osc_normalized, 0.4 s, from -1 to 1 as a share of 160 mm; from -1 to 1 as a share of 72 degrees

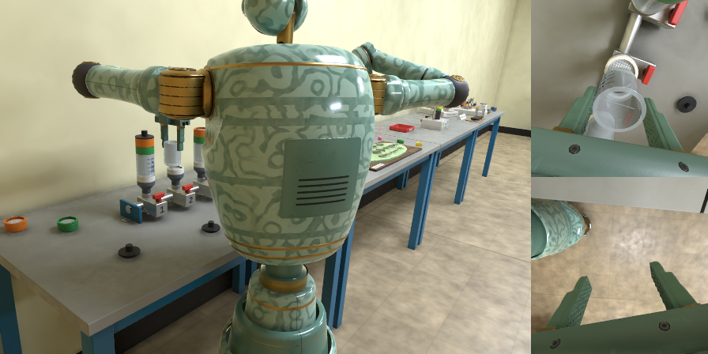R 318 -400 318, 0 0 -100, 74 -68 0, 73. L 502 187 212, 0 0 -100, -81 -59 0, 55. Base. Camera -839 431 542, 87 -38 -30, -38 -92 5

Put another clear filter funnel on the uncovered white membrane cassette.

[0.000, 0.000, 0.000, 0.000, 0.000, 0.000, -0.33, 0.028, -0.037, -0.033, 0.000, 0.000, 0.000, 0.05, 0.000, 0.000, 0.000]
